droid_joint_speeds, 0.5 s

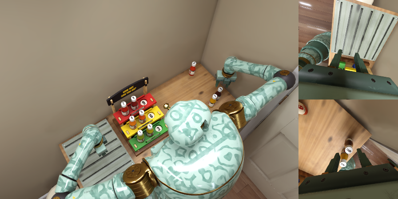R joints 59 97 -80 109 107 -75 74, 306 -525 922, 0 0 -100, -64 -77 0, 53. L joints 57 70 -58 132 116 -115 5, 342 300 985, -1 -1 -100, 100 0 -1, 39. Torso joints 368. Base. Camera -114 298 2168, 41 -27 -87, -56 -83 -1

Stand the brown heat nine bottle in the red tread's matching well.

[-0.15, -0.16, -0.14, -0.15, -0.22, 0.33, -0.02, 0.52, 0.00, 0.00, 0.00, 0.00, 0.00, 0.00, 0.00, 0.65, 0.000, 0.000, 0.000, 0.000]
